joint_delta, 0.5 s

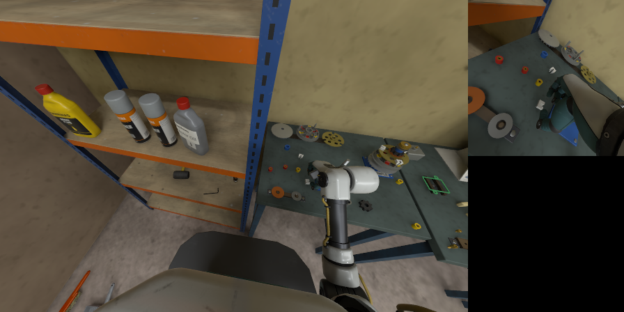R joints 4 14 122 18 -87 6, 440 -249 32, -1 9 -100, 100 8 0, 18, tips 16 22 106, 17 68 107, 6 44 74, -10 41 66, -21 39 60. Torso joints 360. Base. Head 9 51. Camera 79 8 604, 60 10 -79, 15 -99 -1

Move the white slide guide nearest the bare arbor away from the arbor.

R499496491496505497498t501502500i500502500m501500500r500500501l500500500 B500500500
